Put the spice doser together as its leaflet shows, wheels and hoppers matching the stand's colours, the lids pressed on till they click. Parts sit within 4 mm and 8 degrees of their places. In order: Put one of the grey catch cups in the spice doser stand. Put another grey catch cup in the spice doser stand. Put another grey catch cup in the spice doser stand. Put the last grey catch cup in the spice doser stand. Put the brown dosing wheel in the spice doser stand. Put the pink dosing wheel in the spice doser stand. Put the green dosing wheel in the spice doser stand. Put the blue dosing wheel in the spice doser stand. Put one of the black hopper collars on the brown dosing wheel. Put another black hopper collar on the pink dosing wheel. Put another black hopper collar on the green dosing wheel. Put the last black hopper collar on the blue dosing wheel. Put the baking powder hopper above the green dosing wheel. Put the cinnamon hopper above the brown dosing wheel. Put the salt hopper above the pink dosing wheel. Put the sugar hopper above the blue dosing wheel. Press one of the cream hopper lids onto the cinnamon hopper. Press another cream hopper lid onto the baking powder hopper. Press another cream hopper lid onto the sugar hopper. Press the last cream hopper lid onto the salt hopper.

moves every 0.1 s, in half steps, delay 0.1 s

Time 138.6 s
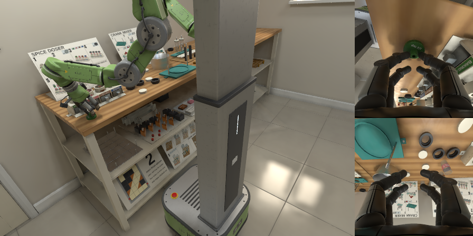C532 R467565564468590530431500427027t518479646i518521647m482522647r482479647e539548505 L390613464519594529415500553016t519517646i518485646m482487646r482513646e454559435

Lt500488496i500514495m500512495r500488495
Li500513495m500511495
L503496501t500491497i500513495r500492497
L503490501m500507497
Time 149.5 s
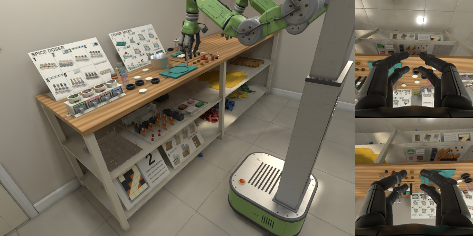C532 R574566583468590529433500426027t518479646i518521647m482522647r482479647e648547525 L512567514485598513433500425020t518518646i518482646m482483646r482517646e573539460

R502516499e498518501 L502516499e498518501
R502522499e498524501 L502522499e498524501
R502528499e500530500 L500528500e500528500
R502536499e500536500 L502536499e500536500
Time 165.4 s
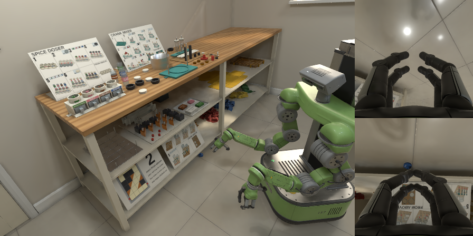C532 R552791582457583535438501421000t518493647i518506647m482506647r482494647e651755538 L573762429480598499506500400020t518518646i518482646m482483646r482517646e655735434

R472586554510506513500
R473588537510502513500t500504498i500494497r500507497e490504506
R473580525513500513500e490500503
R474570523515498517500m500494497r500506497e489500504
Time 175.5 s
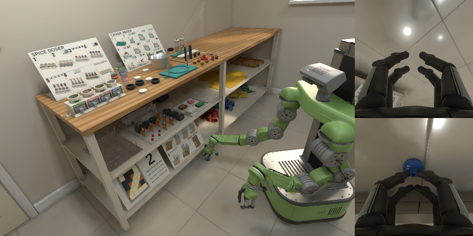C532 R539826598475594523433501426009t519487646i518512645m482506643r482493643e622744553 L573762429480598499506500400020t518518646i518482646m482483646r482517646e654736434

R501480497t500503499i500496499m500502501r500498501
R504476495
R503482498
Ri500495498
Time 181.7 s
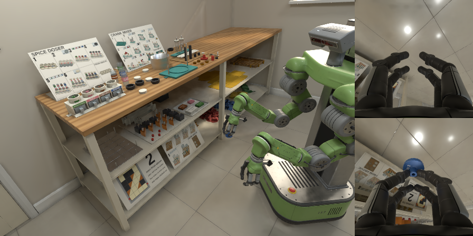C532 R568710530466594498505500400010t519487647i518513646m482507645r482492645e654692534 L573713429480598499506500400020t518518646i518482646m482483646r482517646e654687434

R500456500e500456500 L501456502e500456500
R500456500e502458499 L501458502e500458500
R502456499e502458499 L502458499e500458500
R502454499e500458500 L502454499e500456500
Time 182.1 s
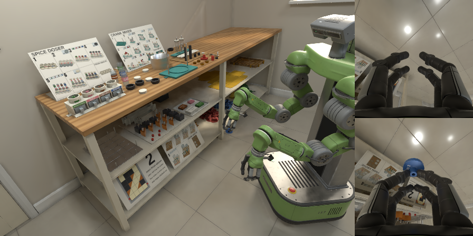C532 R568701530466594498505500400010t519487647i518513646m482507645r482492645e654683534 L573704429480598499506500400020t518518646i518482646m482483646r482517646e654678434

R502456499e500456500 L502454499e500456500
R501454502e500456500 L501454502e500456500
R501456502e502458499 L500456500e500458500
R500454500e500458500 L500454500e500456500
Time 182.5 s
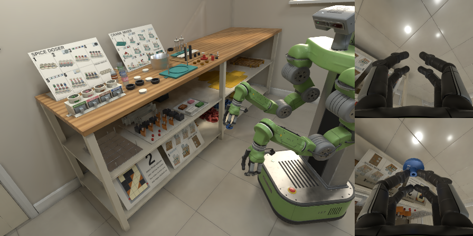C532 R568692530466594498505500400010t519487647i518513646m482507645r482492645e654674534 L573695429480598499506500400020t518518646i518482646m482483646r482517646e654669434

R502456499e500456500 L502454499e500456500
R502454499e502456499 L503454501e500456500
R502456499e502458499 L503458501e500458500
R500458500e500458500 L500458500e500458500
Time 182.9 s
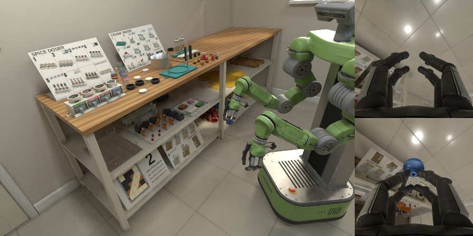C532 R568683530466594498505500400010t519487647i518513646m482507645r482492645e654665534 L573686429480598499506500400020t518518646i518482646m482483646r482517646e654660434

R501456502e500458500 L500456500e500458500
R501458502e502460499 L500458500e500458500
R502456499e500458500 L503456501e500458500
R502456499e500458500 L502456499e500458500
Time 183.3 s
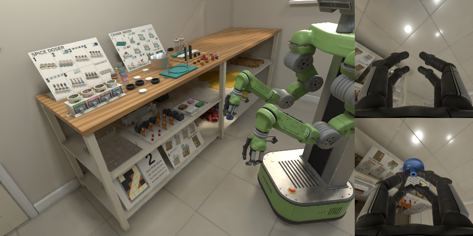C532 R568674530466594498505500400010t519487647i518513646m482507645r482492645e654656534 L573678429480598499506500400020t518518646i518482646m482483646r482517646e654651434

R502456499e500458500 L500456500e500458500
R501458502e500460500 L500458500e500460500
R501460502e502462499 L503460501e500462500
R500464500e503464501 L503464501e500464500
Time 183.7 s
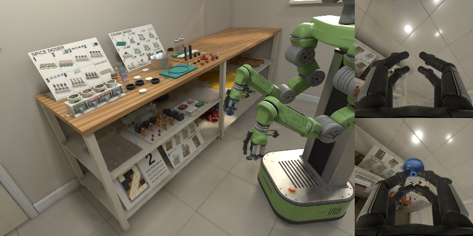C532 R568666530466594498505500400010t519487647i518513646m482507645r482492645e654648534 L573669429480598499506500400020t518518646i518482646m482483646r482517646e654643434

R502472499e504468500 L502472499e502468499
R502480499e505474501 L500478500e503474501
R502486499e504484500 L500486500e503484501
Re500494500 Le500494500
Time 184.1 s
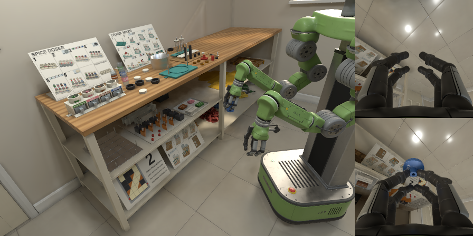C532 R568660530466594498505500400010t519487647i518513646m482507645r482492645e655641534 L573663429480598499506500400020t518518646i518482646m482483646r482517646e655636434

hold
Re500500500 Le500500500
R501496502
L503498501
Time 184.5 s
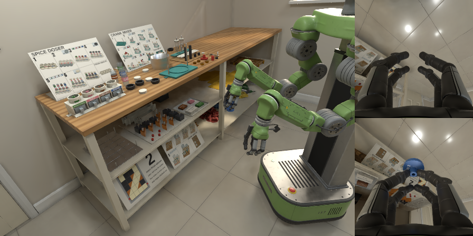C532 R568659530466594498505500400010t519487647i518513646m482507645r482492645e655640534 L573663429480598499506500400020t518518646i518482646m482483646r482517646e655635434

hold
R502496499e503498501 L503494501e500498500
R502490499e503492501 L502488499e500492500
R502482499e500484500 L502482499e500484500
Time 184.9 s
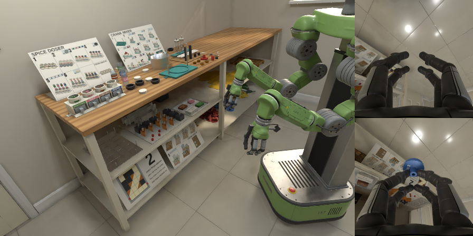C532 R568659530466594498505500400010t519487647i518513646m482507645r482492645e655640534 L573662429480598499506500400020t518518646i518482646m482483646r482517646e655635434

R503474501e500478500 L500476500e500476500
R503468501e498474501 L500468500e500470500
R501462502e497468499 L501460502e497466499
R500458500e497464499 L503456501e497464499
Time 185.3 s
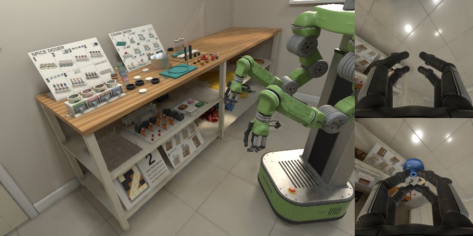C532 R568654530466594499505500400010t519487647i518513646m482507645r482492645e655636534 L573657429480598499506500400020t518518646i518482646m482483646r482517646e655631434

R502456499e497462499 L502458499e497462499
R502460499e500464500 L502462499e500464500
R500464500e500464500 L502464499e500464500
R500464500e500464500 L501464502e500464500
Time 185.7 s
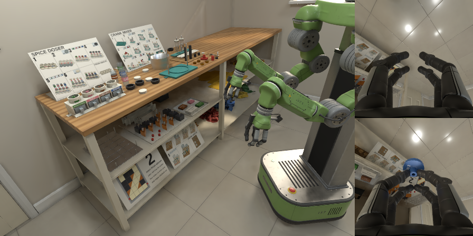C532 R568645530466594498505500400010t519487647i518513646m482507645r482492645e654628534 L573649429480598499506500400020t518518646i518482646m482483646r482517646e654623434

R503460501e500464500 L501462502e500462500
R503462501e502464499 L503462501e500464500
R503464501e502464499 L502462499e500464500
R502464499e500464500 L502464499e500464500
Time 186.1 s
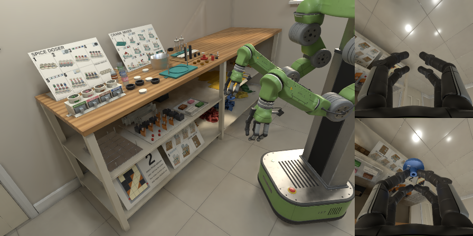C532 R568638530466594498505500400010t519487647i518513646m482507645r482492645e654621534 L574641429480598499506500400020t518518646i518482646m482483646r482517646e654616434

R502462499e500464500 L500462500e498464501
R500460500e500464500 L501462502e498464501
R501460502e500464500 L503460501e500462500
R501462502e500464500 L502462499e500464500
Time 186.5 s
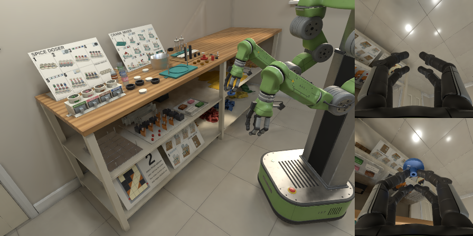C532 R568630530466594498505500400010t519487647i518513646m482507645r482492645e654613534 L573634429480598499506500400020t518518646i518482646m482483646r482517646e654608434

R503462501e500464500 L502462499e500464500
R502464499e502466499 L502464499e500464500
R502464499e502466499 L503466501e500466500
R502468499e500468500 L503466501e500468500
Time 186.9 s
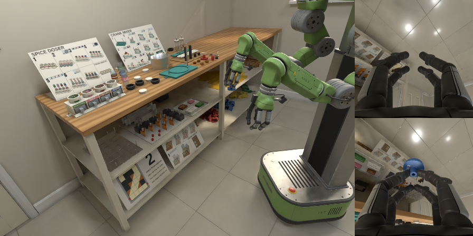C532 R568623530466594498505500400010t519487647i518513646m482507645r482492645e654606534 L573626429480598499506500400020t518518646i518482646m482483646r482517646e654601434

R502466499e500468500 L501466502e498468501
R501466502e500468500 L500466500e498466501
R501464502e500466500 L502466499e500466500
R503464501e500466500 L502464499e500466500
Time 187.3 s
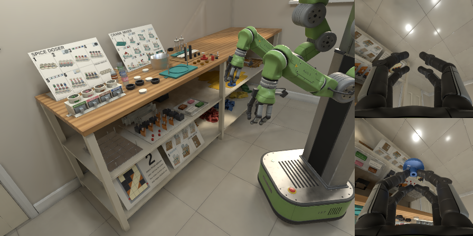C532 R568616530466594498505500400010t519487647i518513646m482507645r482492645e654599534 L573620429480598499506500400020t518518646i518482646m482483646r482517646e654594434

R502464499e500466500 L503464501e500466500
R502466499e500466500 L503466501e500466500
R500466500e500466500 L503466501e500466500
R503466501e500468500 L500466500e498466501
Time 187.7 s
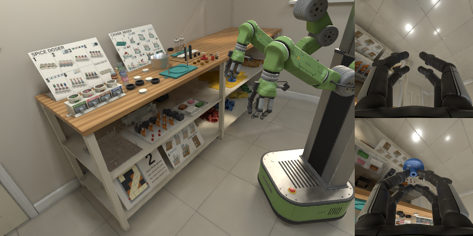C532 R568609530466594498505500400010t519487647i518513646m482507645r482492645e654592534 L573613429480598499506500400020t518518646i518482646m482483646r482517646e654587434

R503464501e500468500 L500464500e497466499
R503464501e500468500 L502464499e498468501
R502466499e500466500 L503464501e500468500
R502466499e500468500 L503466501e500468500
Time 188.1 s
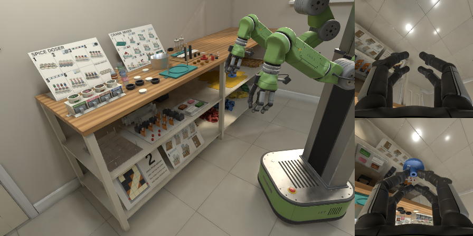C532 R568602530466594498505500400010t519487647i518513646m482507645r482492645e654585534 L573606429480598499506500400020t518518646i518482646m482483646r482517646e654580434

R502466499e500468500 L503466501e500466500
R501466502e500468500 L502468499e500468500
R501466502e500468500 L502468499e500468500
R503468501e500468500 L502468499e500468500
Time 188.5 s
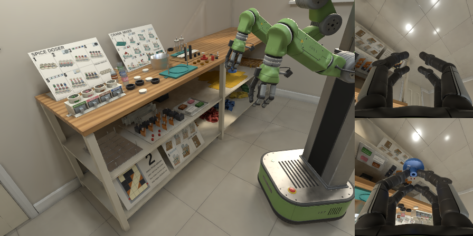C532 R568596530466594498505500400010t519487647i518513646m482507645r482492645e654579534 L573599429480598499506500400020t518518646i518482646m482483646r482517646e654574434

R502468499e502468499 L503466501e500468500
R502468499e502468499 L501468502e500468500
R503464501e500468500 L501466502e498468501
R503466501e500470500 L502466499e498468501
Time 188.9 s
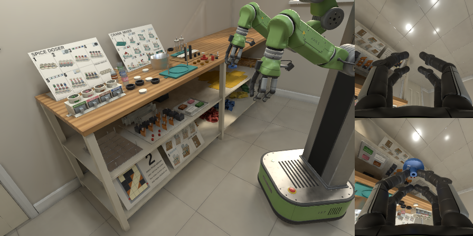C532 R568590530466594499505500400010t519487647i518513646m482507645r482492645e654572534 L573593429480598499506500400020t518518646i518482646m482483646r482517646e654567434

R502468499e500470500 L502468499e500470500
R502468499e500470500 L503468501e500468500
R503468501e500470500 L503468501e500468500
R501468502e500470500 L503466501e500470500
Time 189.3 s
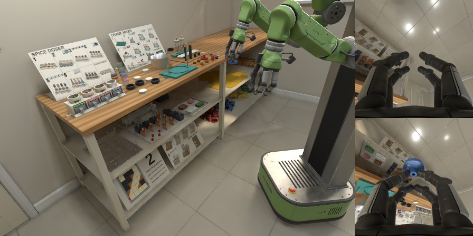C532 R568583530466594498505500400010t519487647i518513646m482507645r482492645e654566534 L573586429480598499506500400020t518518646i518482646m482483646r482517646e654561434

R501470502e500470500 L502470499e500472500
R502470499e500470500 L502470499e500470500
R502468499e500470500 L502468499e500470500
R502468499e500470500 L503468501e500468500
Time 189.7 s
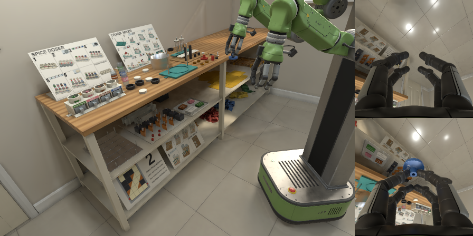C532 R568577530466594498505500400010t519487647i518513646m482507645r482492645e654559534 L573580429480598499506500400020t518518646i518482646m482483646r482517646e654555434

R503468501e500470500 L501468502e500468500
R503466501e500468500 L503468501e498470501
R503468501e500470500 L503468501e500470500
R503468501e500470500 L502468499e500470500
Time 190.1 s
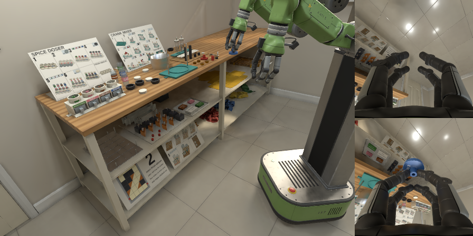C532 R568570530466594498505500400010t519487647i518513646m482507645r482492645e654553534 L573574429480598499506500400020t518518646i518482646m482483646r482517646e654548434

R502468499e500470500 L502470499e500470500
R502470499e503470501 L502470499e500472500
R502476499e503474501 L503474501e501474502
R503482501e504478500 L503480501e503478501
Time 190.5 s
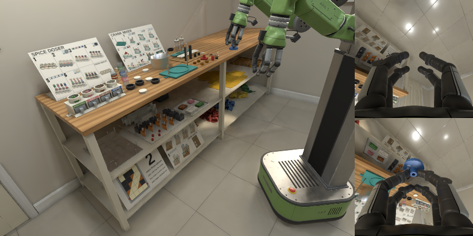C532 R568565530466594499505500400010t519487647i518513646m482507645r482492645e654547534 L573568429480598499506500400020t518518646i518482646m482483646r482517646e654542434

R503488501e504486500 L503490501e503486501
Re500496500 Le500496500
Re500500500 Le500500500
hold
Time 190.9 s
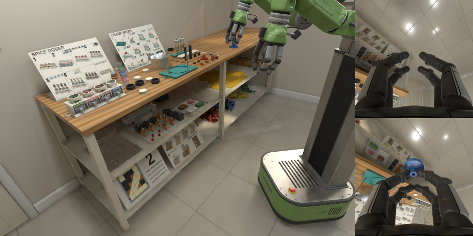C532 R568563530466594498505500400010t519487647i518513646m482507645r482492645e655544534 L573566429480598499506500400020t518518646i518482646m482483646r482517646e655539434

Re503498501 Le500498500
hold
R500500493501500502500 L499500491500494500500t500506500i500494500m500493500r500507500
R496506474500500504500 L495506473501482497500t500511500i500488500m500488500r500512500
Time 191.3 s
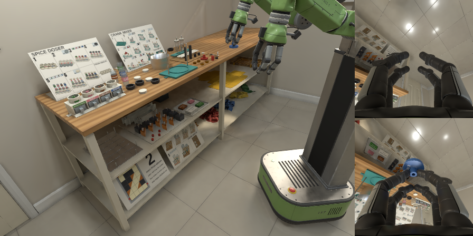C532 R568563530466594498505500400010t519487647i518513646m482507645r482492645e655544534 L573566429480598499506500400021t518518646i518482646m482483646r482517646e655539434

R490514452500500507500 L492512451501466495500t500516500i500484500m500483500r500517500
R485522432499500510500 L488518437502448492500t500515500i500484500m500484500r500517500
R480526412499498514500 L486520429504432491500
R478532397498498520500t500505498i501493497m500499499r500501499 L485522425504420491500m500494500r500506500
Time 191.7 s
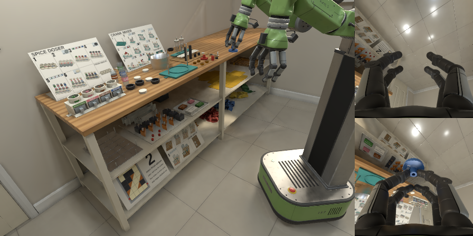C532 R565566519461592499505501400010t519487647i518513646m482507645r482492645e655547533 L571569419486599496534501406054t518536646i518465646m482465646r482535646e651538433

R478534390497500523500t500506497i501492496m500497498r500503498 L486520422506414490500
R478536390498500524500t500507497i501490496m500496498r500504498 L486520422508412490500
R479534394497498523500t500508497i501489496m500495498r500505498 L485520425508416493500
R481530406497498518500t500509496i501488495m500494497r500506497 L487520428509426495500
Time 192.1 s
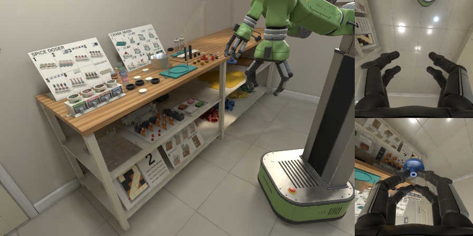C532 R560574497448585499505501400009t519487646i518513646m482506644r482493644e654554530 L568574403497600496581500442061t518538646i518462646m482462646r482538646e643533428

R484524423497498514500t500510496i501486495m500492497r500508497e495510491 L489516434507440496500e466494467
R488516444499498510500 L490514445504458500500
R493510465499500505500i501486494m500493497r500507497 L495510461503474501500
Ri501486494 L500504481500488500500
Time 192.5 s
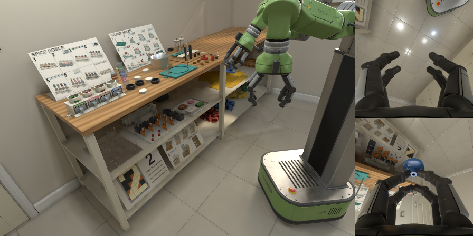C532 R556578482441581498506501400009t519488646i518513646m482506644r482494644e652556526 L566578390500600500597500476061t518538646i518462646m482462646r482538646e635530421

R502500499t500506497i501491496m500497498r500503498 L502498499498496501500
R503498505498498501500t500503498i501495498m500501500r500499500
Ri501494498
Ri501494498
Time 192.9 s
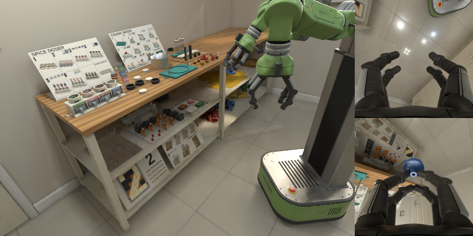C532 R556579481441580497506500400010t519487646i518513646m482507644r482493644e651556525 L566578389500600500598500480061t518538646i518462646m482462646r482538646e635530420

Ri501494498
hold
R503500501
R504500502
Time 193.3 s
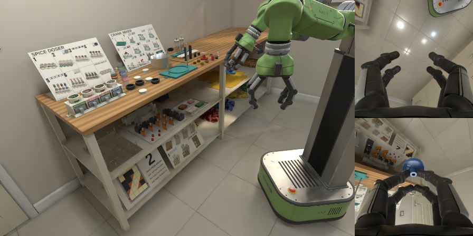C532 R556579481441580497506500400010t519487646i518513646m482507644r482492644e652556525 L565578389500600500598500480061t518538646i518462646m482462646r482538646e635530420

hold
hold
hold
hold
B502501499
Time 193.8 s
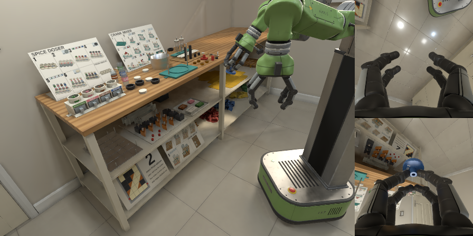C532 R556579481441580497506500400010t519487646i518513646m482507644r482492644e652556526 L565578389500600500598500480061t518538646i518462646m482462646r482538646e635530420

B506504495
B512508491
B518512487
B524515483
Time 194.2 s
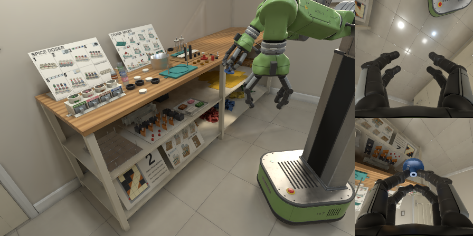C532 R554578482440580497504500400010t519487646i518513646m482507644r482492644e650556524 L561578389500600500598500478061t518538646i518462646m482462646r482538646e632530419

B529518479
B533521476
B538524472
B543526469
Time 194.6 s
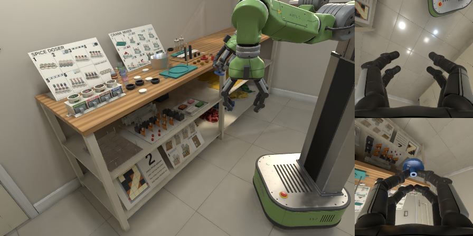C532 R541579481441580501498500400010t519487646i518513646m482507644r482492644e641556519 L543578389500600500596500472061t518538646i518462646m482462646r482538646e617530415

B547529466
L500500500 B550531463
B554533461
B557534459
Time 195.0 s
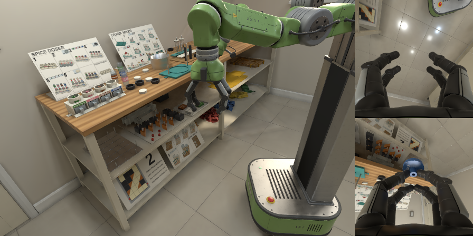C532 R523579483441580507488500401010t519487646i518513646m482507644r482492644e627556511 L516578391500600500593500463061t518538646i518462646m482462646r482538646e593530409

B560536457
B562537455
B563538454
B564538453
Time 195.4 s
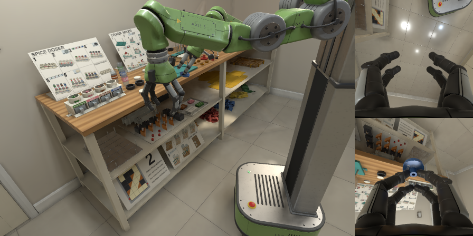C532 R499579487442580514476500403010t519487646i518513646m482507644r482492644e606556502 L481578397500600500587500451061t518538646i518462646m482462646r482538646e560530406

B565539453
B566539453
B565539453
Rt499504499i501494497 B564538454
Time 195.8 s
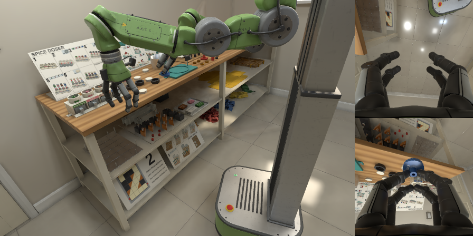C532 R475579496445580522463500407010t519487646i518513646m482507644r482492644e583556496 L445578408500600500580500440061t518538646i518462646m482462646r482538646e525530407

Ri501494497 B563538455
Ri501494497 B561537456
Rt500504499i501494498 B558535457
B556534459
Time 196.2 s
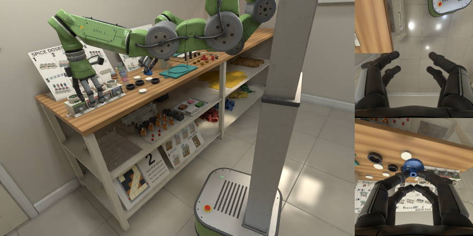C532 R453579507448580529452500412010t518486646i518512646m482507644r482492644e560556493 L412579424500600500572500430061t518538646i518462646m482462646r482538646e491530412

B553532462
B549530465
B545527467
B541525470
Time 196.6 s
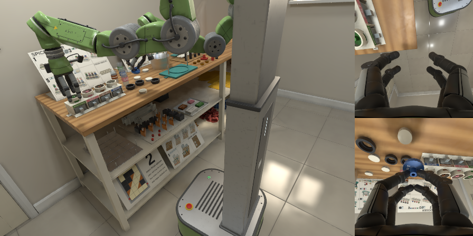C532 R436579518451580534443500418010t518486646i518513646m482507644r482492644e541556493 L386579440500600500564500423061t518538646i518462646m482462646r482538646e463530420

B536523474
B531520477
B526517481
B521513485
